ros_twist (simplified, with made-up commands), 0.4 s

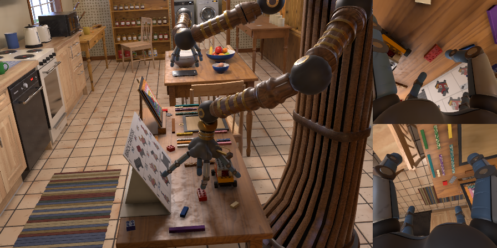R 259 -852 1074, 0 0 -100, 98 18 0, 195, tips 0 -110 179, 109 0 179, 0 109 179, -109 0 179. L 634 105 847, 11 -4 -99, 30 95 -1, 77, tips 0 48 179, 146 0 158, 0 -48 178, -146 0 158. Base. Camera 1150 1199 1598, -36 -85 -39, -91 41 -4

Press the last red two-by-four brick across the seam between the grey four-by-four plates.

right_twist: {linear: {x: 0.000, y: 0.000, z: 0.000}, angular: {x: 0.00, y: 0.00, z: 0.00}}
right_gripper: {position: 0.195}
right_thumb: {thumb_x: 0.000, thumb_y: 0.000, thumb_z: 0.000}
right_index: {index_x: 0.000, index_y: 0.000, index_z: 0.000}
right_middle: {middle_x: 0.000, middle_y: 0.000, middle_z: 0.000}
right_ring: {ring_x: 0.000, ring_y: 0.000, ring_z: 0.000}
left_twist: {linear: {x: 0.003, y: 0.001, z: -0.034}, angular: {x: -0.01, y: -0.02, z: 0.03}}
left_gripper: {position: 0.077}
left_thumb: {thumb_x: 0.000, thumb_y: 0.000, thumb_z: 0.000}
left_index: {index_x: -0.003, index_y: 0.000, index_z: 0.001}
left_middle: {middle_x: 0.000, middle_y: 0.000, middle_z: 0.000}
left_ring: {ring_x: 0.000, ring_y: 0.000, ring_z: 0.000}
cmd_vel: {linear: {x: 0.000, y: 0.000}, angular: {z: 0.000}}
